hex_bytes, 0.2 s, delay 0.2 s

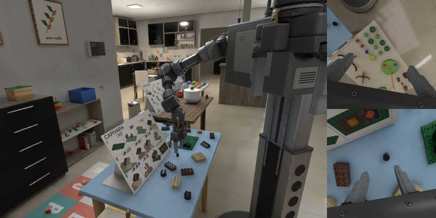R 72 556 982, 0 100 0, 54 0 84, 51. L 201 83 315, 0 100 0, 27 0 -96, 110. Base. Camera 619, -1 30 95, 100 3 0

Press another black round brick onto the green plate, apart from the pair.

7BB5927F17FE7FD8C5890800800800800800800000800800800
